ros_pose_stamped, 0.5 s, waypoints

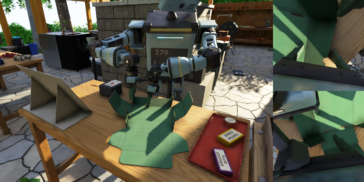R 454 -199 77, 4 1 -100, 100 4 4, 97. L 412 -105 16, 1 -18 -98, -100 -2 0, 95. Base. Camera 1334 -2 511, -89 -18 -42, -19 98 -1
right_pose: {position: {x: 0.4538, y: -0.1990, z: 0.0773}, orientation: {x: 0.694, y: 0.719, z: 0.017, w: 0.012}}
right_gripper: {position: 0.0969}
left_pose: {position: {x: 0.4118, y: -0.1047, z: 0.0159}, orientation: {x: 0.712, y: -0.696, z: 0.067, w: 0.062}}
left_gripper: {position: 0.0948}
base: {forward: 0.0000, left: 0.0000, turn_left: 0.000}

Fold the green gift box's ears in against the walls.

right_pose: {position: {x: 0.5010, y: -0.1967, z: 0.0880}, orientation: {x: 0.696, y: 0.717, z: 0.022, w: 0.018}}
right_gripper: {position: 0.0798}
left_pose: {position: {x: 0.4094, y: -0.1036, z: -0.0001}, orientation: {x: 0.712, y: -0.696, z: 0.044, w: 0.083}}
left_gripper: {position: 0.0954}
base: {forward: 0.0001, left: -0.0002, turn_left: 0.000}
